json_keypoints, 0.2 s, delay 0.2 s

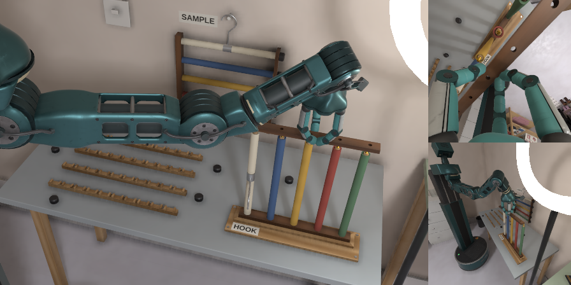R 682 -32 1090, 0 1 -100, -40 -92 -1, 16, tips 0 -35 153, 8 4 152, -4 3 152. Base. Camera 220 -746 1759, 23 73 -64, 96 -29 2
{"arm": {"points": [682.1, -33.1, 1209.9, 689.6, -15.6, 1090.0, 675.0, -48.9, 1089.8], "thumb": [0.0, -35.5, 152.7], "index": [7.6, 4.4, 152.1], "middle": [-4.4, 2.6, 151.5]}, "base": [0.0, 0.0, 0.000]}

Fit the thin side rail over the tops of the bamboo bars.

{"arm": {"points": [690.7, -23.2, 1207.1, 695.6, -10.1, 1087.4, 686.8, -30.1, 1086.8], "thumb": [0.0, -25.8, 150.1], "index": [-3.4, -2.0, 146.1], "middle": [5.0, -2.6, 145.5]}}
